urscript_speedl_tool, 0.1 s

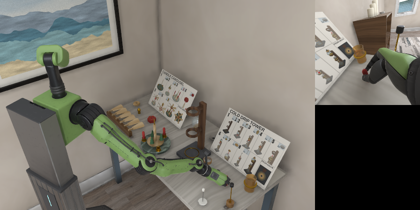R 323 1252 1130, 50 73 46, 68 0 -74, 6, tips 15 30 124, 16 59 126, 6 43 74, -10 41 66. Base. Camera 2052, -2 55 83, 100 4 0

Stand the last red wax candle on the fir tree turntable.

speedl(in_tool([0.002, -0.002, 0.003, 0.00, 0.00, 0.00]), a=5)
rq_move(255)
set_thumb([0.005, 0.014, -0.005])
set_index([0.004, -0.012, 0.000])
set_middle([0.000, 0.000, -0.010])
set_ring([0.000, 0.000, -0.010])
set_base([0.000, 0.000, 0.00])
